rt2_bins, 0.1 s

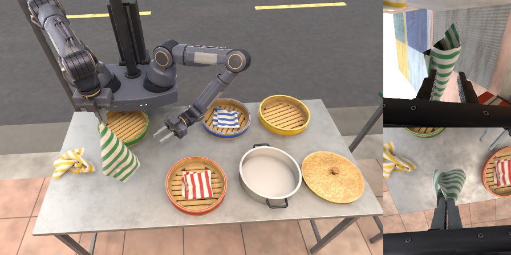R 490 -24 1153, -1 1 -100, 11 99 1, 2. L 401 141 913, 62 -79 0, 79 62 1, 34. Base. Camera 1113 254 1796, -65 3 -76, 7 100 -2

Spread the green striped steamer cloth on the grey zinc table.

0 128 128 128 128 128 128 249 128 128 128 128 128 128 176 128 128 128
